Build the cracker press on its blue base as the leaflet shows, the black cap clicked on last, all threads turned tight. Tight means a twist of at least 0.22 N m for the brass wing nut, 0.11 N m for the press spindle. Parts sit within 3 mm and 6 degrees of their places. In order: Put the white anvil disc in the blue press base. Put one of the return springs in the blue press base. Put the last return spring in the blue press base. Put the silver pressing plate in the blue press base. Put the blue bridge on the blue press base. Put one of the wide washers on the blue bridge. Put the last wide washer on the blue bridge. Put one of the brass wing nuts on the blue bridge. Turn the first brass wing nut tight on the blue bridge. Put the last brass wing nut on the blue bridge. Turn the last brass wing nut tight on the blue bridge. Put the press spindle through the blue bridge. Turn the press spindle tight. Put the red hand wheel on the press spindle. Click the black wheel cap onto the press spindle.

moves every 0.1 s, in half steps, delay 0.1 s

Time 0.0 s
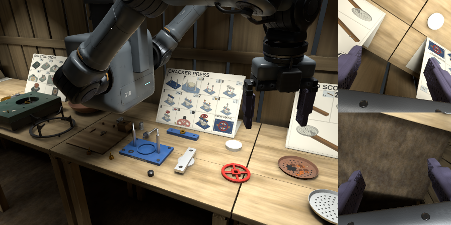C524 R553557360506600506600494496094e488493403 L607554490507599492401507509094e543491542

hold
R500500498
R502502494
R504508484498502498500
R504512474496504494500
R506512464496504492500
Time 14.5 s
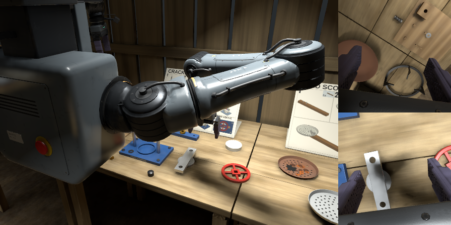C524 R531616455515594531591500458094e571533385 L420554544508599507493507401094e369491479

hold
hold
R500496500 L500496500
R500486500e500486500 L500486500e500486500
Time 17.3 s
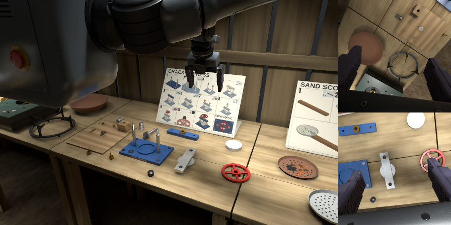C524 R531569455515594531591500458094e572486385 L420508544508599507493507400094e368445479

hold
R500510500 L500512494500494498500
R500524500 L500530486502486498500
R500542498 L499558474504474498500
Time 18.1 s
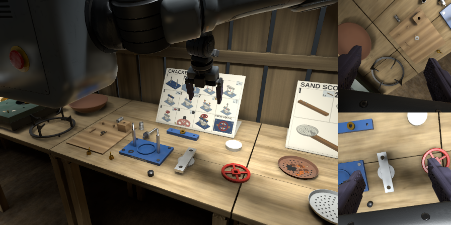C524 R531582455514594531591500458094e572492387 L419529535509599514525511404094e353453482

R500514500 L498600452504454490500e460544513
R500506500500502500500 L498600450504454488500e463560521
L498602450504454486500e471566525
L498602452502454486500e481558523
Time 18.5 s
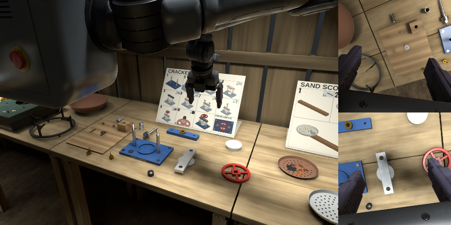C524 R531585455515594531590500457094e573494388 L419551524512597521558511419094e343465487

L498600452502456486500e489564526
L496598452502458486500e493566524
L497590456502460486500e499568524
L497568466502468488500e501554518
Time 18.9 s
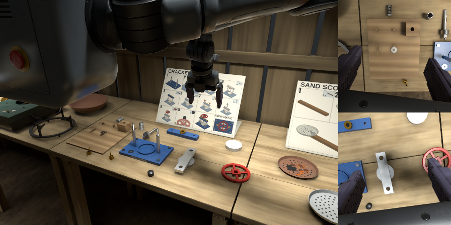C524 R531585455515594531591500457094e572494388 L418574513513595528582505443094e340479492

L499548476502478492500
L499532484500486496500
L498520492500492498500
L498508496
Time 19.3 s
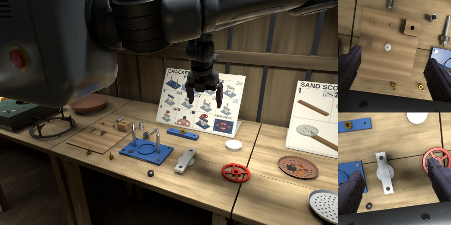C524 R531584455515594531591500457094e572494388 L418584508514594531590501457094e342488495

L500502498
hold
hold
E498500
E481498
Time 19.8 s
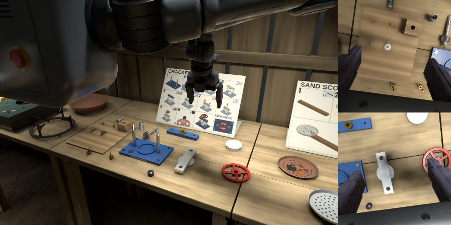C524 R531584455515594531591500457094e573494388 L418584508514594531591501458094e342488496

E452495
E423492
E409491
E417491
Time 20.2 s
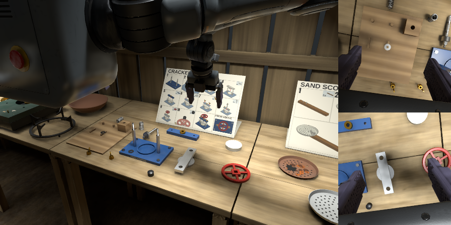C524 R531584455515594531591500457094e573494388 L418584508514594531591501458094e342488496

E444494
hold
hold
hold
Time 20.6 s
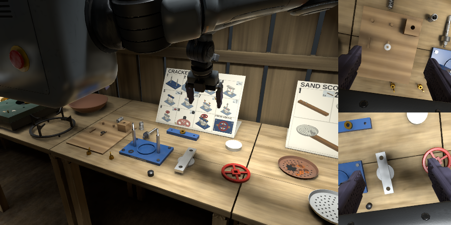C524 R531584455515594531591500457094e572494388 L418584508514594531591501458094e342488496

hold
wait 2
R509510505498500501500
R519526511495502504500
R532548520492504506500
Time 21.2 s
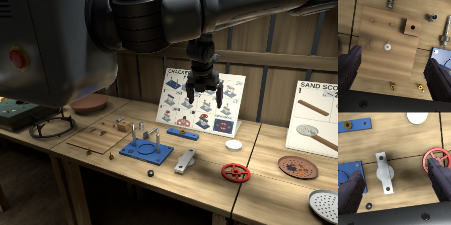C524 R532585455515594530591500458094e573495388 L418584508514594531591501458094e342488496

R543568531490506507500
R552580535488506508500e495528531
R557584537488508508500e492526535
R558586539488508508500e489534543
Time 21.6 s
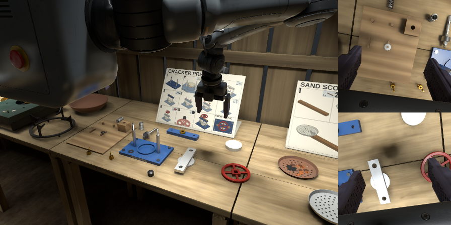C524 R541600462510597522589501454094e572500392 L418584508514594531591501458094e342488496

R557588537488508508500e484538550
R558588539488508508500
R557588537486508509500
R555582538488508508500
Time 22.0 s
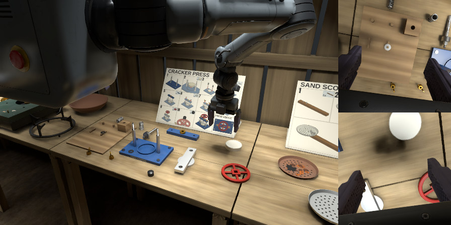C524 R554619470506599512586501448094e568509403 L418585508514594531591501458094e342488496

R552576535489506505500
R541562527491506504500 L500500500499500498500
R528544522493504503500
R519528513
